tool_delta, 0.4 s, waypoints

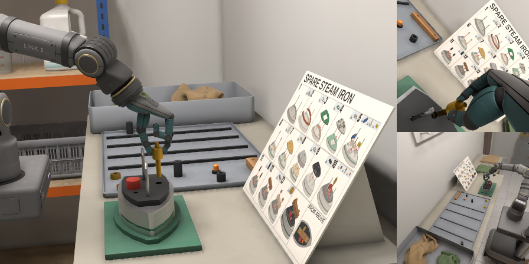R -91 319 1169, 0 100 -2, 99 0 15, 8, tips 13 24 104, 13 51 105, 5 38 53. Base. Camera 467, -1 24 97, 100 4 0

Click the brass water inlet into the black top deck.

R500500505501499501492t502516495i503484494m500500500 B500500500
